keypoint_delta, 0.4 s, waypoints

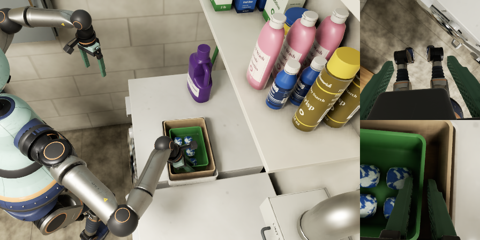R 89 1042 508, 48 87 7, 13 1 -99, 20. L -312 818 831, 0 100 0, 82 0 -57, 80. Camera 1093, 3 81 58, 100 -4 0

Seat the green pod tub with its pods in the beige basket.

R498437501 L500500500
